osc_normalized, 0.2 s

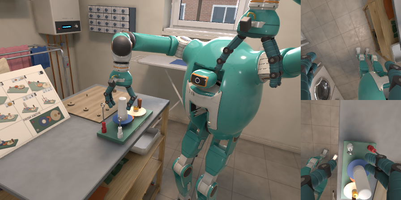R 520 -120 182, 4 -2 -100, 55 -84 4, 54, tips 0 -36 146, 12 35 147, -12 35 147. L 395 279 405, 0 0 -100, 0 -100 0, 126, tips 0 75 145, 12 -74 147, -12 -74 147. Base. Camera 899 482 540, -61 -67 -42, -76 65 5

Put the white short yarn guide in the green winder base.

[-0.014, -0.018, 0.253, 0.009, 0.009, 0.000, -0.19, 0.000, -0.013, 0.001, 0.000, 0.011, -0.001, 0.000, 0.013, 0.000, 0.000, 0.000, 0.000, 0.000, 0.000, 0.000, -1.00, 0.000, 0.000, 0.000, 0.000, 0.000, 0.000, 0.000, 0.000, 0.000, 0.000, 0.000, 0.000]
